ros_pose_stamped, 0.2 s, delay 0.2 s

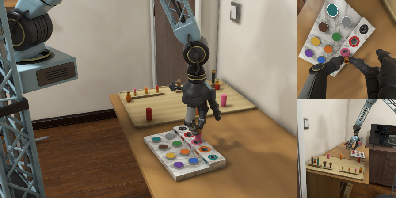R 428 -463 92, 5 0 -100, 95 29 5, 11, tips 0 -19 176, 30 96 176, 0 16 178, -30 100 174. Camera -374 -1220 690, 56 72 -41, 78 -63 -4
pose: {position: {x: 0.4285, y: -0.4634, z: 0.0921}, orientation: {x: 0.594, y: 0.804, z: 0.016, w: 0.020}}
gripper: {position: 0.0114}
thumb: {thumb_x: 0.0000, thumb_y: -0.0185, thumb_z: 0.1755}
index: {index_x: 0.0303, index_y: 0.0955, index_z: 0.1762}
middle: {middle_x: 0.0000, middle_y: 0.0162, middle_z: 0.1775}
ring: {ring_x: -0.0303, ring_y: 0.1005, ring_z: 0.1744}

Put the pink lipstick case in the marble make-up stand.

pose: {position: {x: 0.4255, y: -0.4595, z: 0.0860}, orientation: {x: 0.594, y: 0.804, z: 0.019, w: 0.024}}
gripper: {position: 0.0000}
thumb: {thumb_x: 0.0000, thumb_y: -0.0099, thumb_z: 0.1725}
index: {index_x: 0.0303, index_y: 0.0953, index_z: 0.1764}
middle: {middle_x: 0.0000, middle_y: 0.0024, middle_z: 0.1724}
ring: {ring_x: -0.0303, ring_y: 0.1002, ring_z: 0.1745}
